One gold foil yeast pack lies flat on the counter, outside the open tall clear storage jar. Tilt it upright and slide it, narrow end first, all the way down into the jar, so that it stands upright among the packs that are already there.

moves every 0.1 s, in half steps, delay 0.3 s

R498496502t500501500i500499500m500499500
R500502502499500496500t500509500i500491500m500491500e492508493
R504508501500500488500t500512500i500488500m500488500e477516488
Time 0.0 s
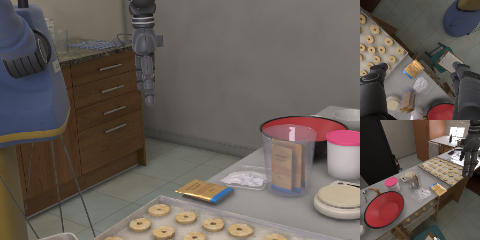C516 R474589614500600501489499599152t500408677i515590678m485590678e364486598

R513520501502496479500t500511499i500489499m500489499e459526480
R520532500502490471500t500508499i500490499m500490499e448548464
R527540501501484467500t500506500i500489500m500489500e447570452
R531546502499478467500t500506500i500488500m500488500
R535550503498474472500t500506500i500488500m500488500
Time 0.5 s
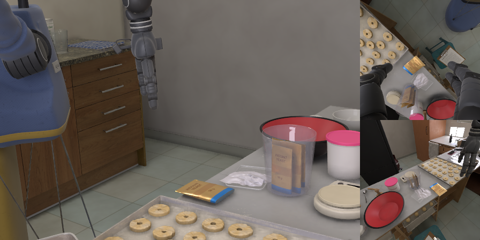C516 R477594613513599502486500599130t500422676i515575678m485575678e357491594

R537554502497472474500t500507500i500495500m500495500
R539562502494468479500t500508500i500496500m500496500
R541570502493466485500t500508500
R539574502491464494500t500503501i500493500m500493500
R537574502490464500500t500501500i500499500m500499500
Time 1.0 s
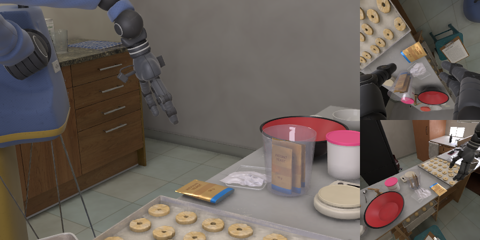C516 R487608613535594506464508593106t500433677i515562678m485562678e352509583

R533568501489466506500t500502500i500497500m500497500
R527560501490472510500i500502500m500502500
R521552502490476512500e575514497
R517544503490478512500
R511538504491482514500
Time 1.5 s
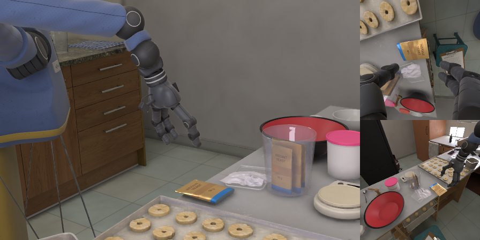C516 R497628613530595509437513577097t500438677i515558678m485558678e367518578

R511534504493484514500
R509532504493486514500
R509530502493488514500
R507530503493490514500e563510509
R507530503495494515500e566510511
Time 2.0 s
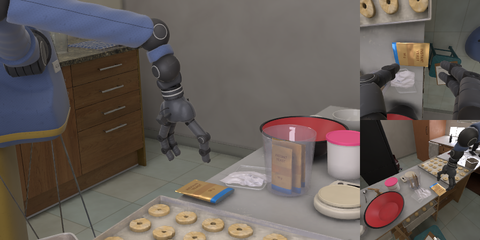C516 R500639613516598506424509564098t500438677i515559678m485559678e386518580

R504530501495496515500e568498521
R504522501495498513500
R501516504496500509500
R499506504497500505500
hold
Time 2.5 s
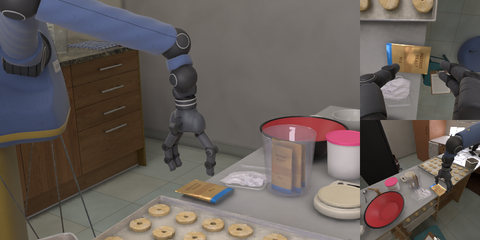C516 R502648613502600501419501559098t500438677i515559678m485559678e403516586

hold
hold
hold
hold
R496494503
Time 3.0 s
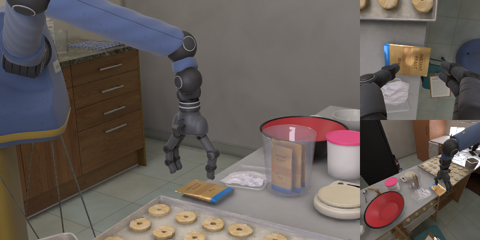C516 R502649613500600500419500559098t500438677i515559678m485559678e406515587

hold
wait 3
R496502503
R496506503500502500500
R496508503
R498506502
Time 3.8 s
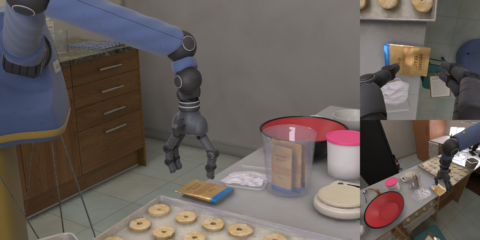C516 R502649613500600500419500559098t500438677i515559678m485559678e405515587

R498506502
R498506502
R498506502
R496506503500502500500
R496506503
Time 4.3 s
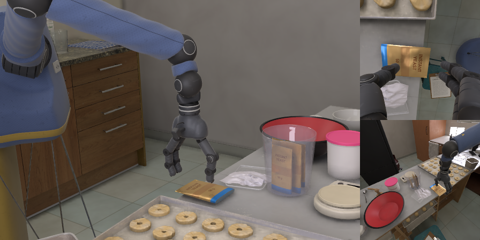C516 R502652614500600500420500560098t500438677i515559678m485559678e406516587

R498506502
R498506502
R496506503
R496508503
R498508502
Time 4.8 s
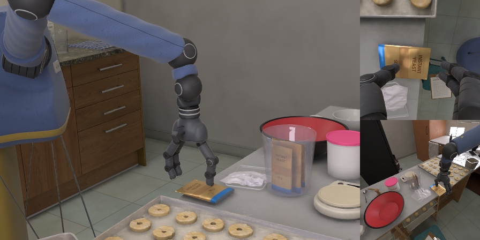C516 R501654614500600500421500561098t500438677i515559678m485559678e407517586

R498508502
R498508502
R498508502
R498508500
R496510501
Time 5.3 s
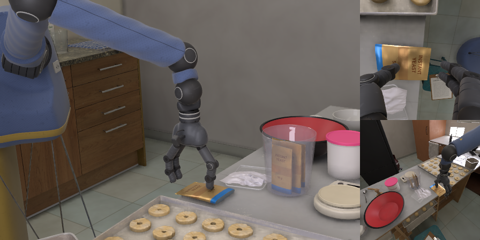C516 R501657614500600500420500561098t500438677i515559678m485559678e408519586

R498496502
hold
hold
hold
R496496501
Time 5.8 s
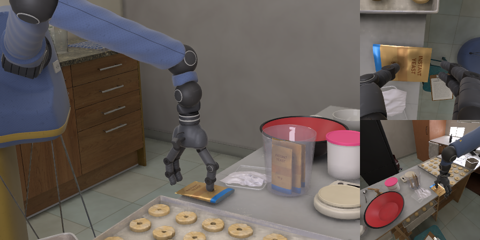C516 R502658614500600500421500561098t500438677i515559678m485559678e409519586

hold
hold
R495498505t500501499
R489500508
R484498512
R482498514t500501500
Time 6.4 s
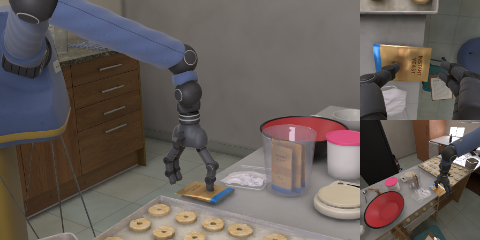C516 R501658614500600500420500561098t500438677i515559678m485559678e408519586

R482496514
R486498511
R491498506
hold
Rt500502501
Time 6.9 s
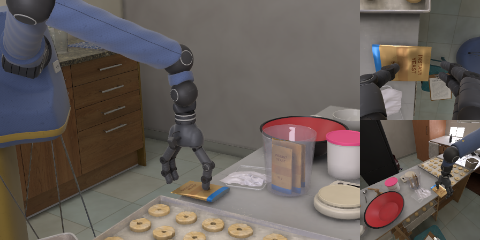C516 R498658617500600500420500561098t500438676i515559678m485559678e406520585

hold
R498498500500500498500t500505501i500497500m500497500
R498504500492500489500t500504500i500498500m500498500
R498512500483502477500t500502500i500498500m500498500
R498514500477502470500t500503500i500495500m500495500
R500516500477500468500t500503500m500495500
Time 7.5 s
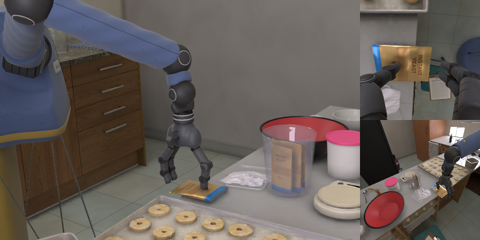C516 R498659617503600498420504561094t500441677i515558678m485558678e405520584

R504514499477498470500i500495500m500495500
R505510497480498473500t500505500i500495500m500495500
R504504497486498482500i500495500m500495500
R502500498492498489500t500507500i500495500m500495500
R504496497494498491500t500505500i500495500m500495500
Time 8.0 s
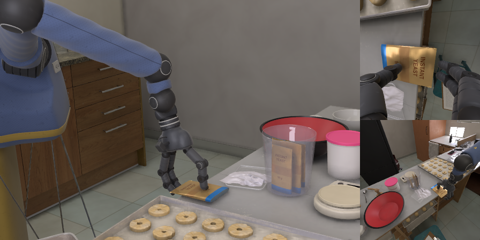C516 R499663615529593478426536556084t500445677i515552678m485552678e399525580

R504496497494498491500t500507500i500495500m500495500
R502494500494498493500i500495500m500495500
R500490500495500495500t500507500i500492500m500492500
R498488502494500493500i500495500m500495500
R496486503494500491500t500505500i500493500m500495500
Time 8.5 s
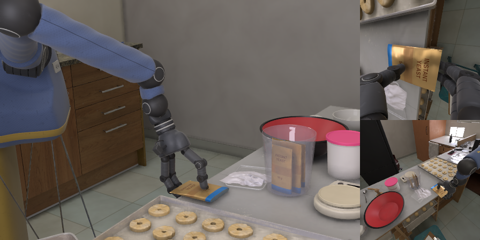C516 R501664614537589473428545552067t500455677i515545678m485544678e398527579

R495488503493500487500t500505500m500495500
R495490503491500486500t500505500i500495500m500492500
R493494506489500486500t500505500i500495500m500495500
R493496508488500484500t500508500i500492500m500495500
R492496510488500484500t500505500i500495500m500495500
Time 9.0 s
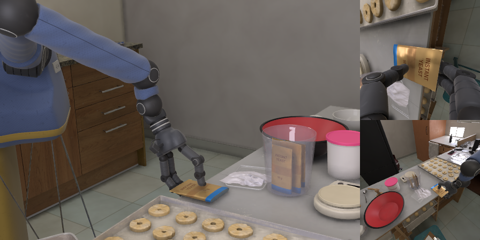C516 R500661614545584468433555549051t500462677i515536678m485536678e396527579

R489494508488500484500t500505500i500493500m500492500
R488492509488500484500t500505500i500495500m500495500
R488490509488500484500t500505500i500492500m500495500e508514498
R490490510488500484500t500505500i500495500m500495500
R492492510489500486500t500505500i500495500m500492500
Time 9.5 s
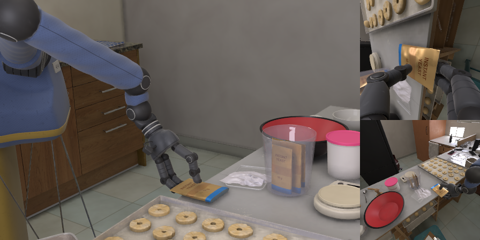C516 R499660615556573460441569543033t500471677i515527678m485527678e397530578

R491494508489500486500t500505500i500495500m500495500
R491494508489500486500t500505500i500495500m500495500
R492496510492500489500t500505500i500494500m500495500
R494498509494500493500t500505500i500494500m500495500
R495498505t500505500i500494500m500494500
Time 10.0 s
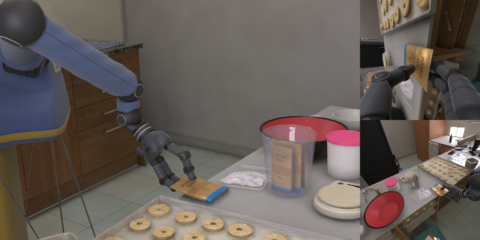C516 R497659616564561453451580535018t500479677i515519678m485519678e401533578

R497496505t500505500i500494500m500494500
Rt500505500i500494500m500494500
Rt500505500i500494500m500494500
Rt500506499i500493499m500494499
Rt500506499i500493499m500493499
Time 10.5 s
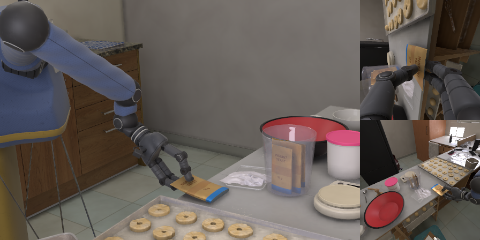C516 R496659617566558452453582534003t500486677i515511679m485512679e402535578

R499496506t500504499i500494499m500494499
R500496508t500505498i500495498m500496498
Rt500508497i500493497m500495498
Rm500495498
hold
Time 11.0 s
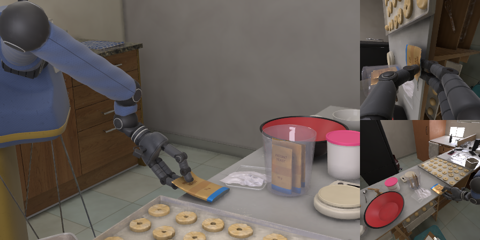C516 R496659617566558452453582534000t500488678i515507679m485507679e403535578

Rt500508497
hold
hold
R499490504t500506497i500495498m500497498
R501484504t500505498m500498499
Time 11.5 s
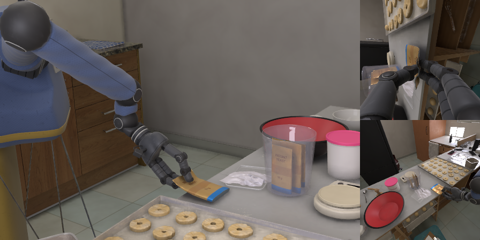C516 R496659617566558452453582534000t500488678i515507679m485506678e403535578

R503474504i500496499
R504464501503500504500
R507450496506502507500t500504498
R511444494508502511500i500496498
R520438488509500514500m500499499e451442510
